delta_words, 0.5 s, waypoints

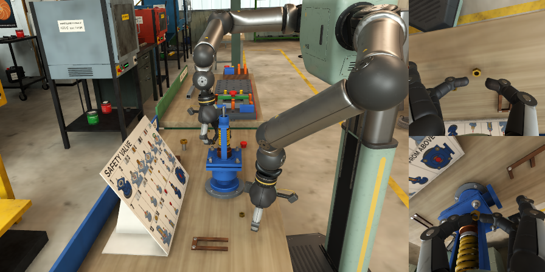R 15 487 1041, 12 99 -7, 54 0 84, 11, tips 0 -17 129, 23 79 145, 0 12 130, -23 78 145. L 134 624 754, -13 99 5, -32 1 -95, 27, tips 0 24 129, 23 -103 129, 0 -21 131, -23 -102 130. Base. Camera 1434, -2 40 91, 100 4 0

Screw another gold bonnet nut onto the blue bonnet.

R left 3 down 12 away 3 close 11t500505497i500501499m500492496r500500500 L open 1t500500500i500500500m500501500r500499499 B500500500
